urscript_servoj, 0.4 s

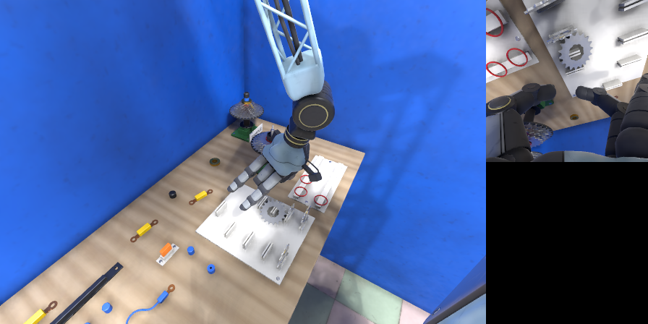R joints -12 72 -21 122 -45 -36 -41, 557 -43 86, 22 11 -97, -3 99 10, 31, tips 0 -30 157, 30 123 159, 0 24 160, -30 125 157. Torso joints 857. Camera 184 282 597, 64 -39 -66, -53 -85 -1
servoj([-0.2144, 1.2584, -0.3668, 2.1236, -0.7830, -0.6232, -0.7216])
rq_move(203)
set_thumb([0.000, -0.030, 0.157])
set_index([0.030, 0.123, 0.159])
set_middle([0.000, 0.024, 0.160])
set_ring([-0.030, 0.125, 0.157])
set_torso([0.857])

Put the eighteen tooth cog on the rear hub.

servoj([-0.2461, 1.2986, -0.3376, 2.0211, -1.1039, -0.3726, -0.7371])
rq_move(211)
set_thumb([0.000, -0.027, 0.158])
set_index([0.030, 0.125, 0.157])
set_middle([0.000, 0.023, 0.160])
